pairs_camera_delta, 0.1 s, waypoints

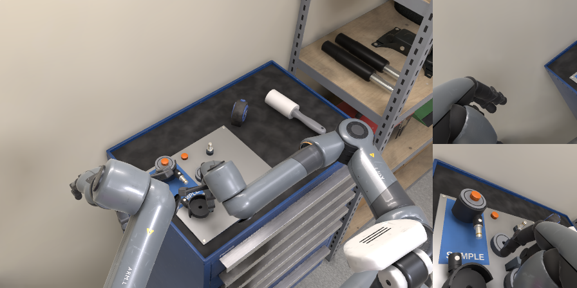R -18 125 1251, -4 65 76, -10 -76 65, 49, tips 17 2 124, 28 91 125, 6 44 74, -13 40 67. L -212 122 961, -3 65 76, 64 59 -48, 96, tips 17 13 122, 29 -106 123, 6 -107 125, -18 -107 121. Base. Camera 1100, 4 -65 -76

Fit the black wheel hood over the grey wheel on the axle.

R: position x=-10 y=+8 z=-8 rotation rx=-0.9 ry=+12.5 rz=+15.0 grip=+1 thumb thumb_x=+0 thumb_y=+0 thumb_z=+0 index index_x=+0 index_y=+0 index_z=+0 middle middle_x=+0 middle_y=+0 middle_z=+0 ring ring_x=+0 ring_y=+0 ring_z=-1 | L: position x=+0 y=+0 z=+0 | base forward=+0 left=+0 turn_left=+0.0
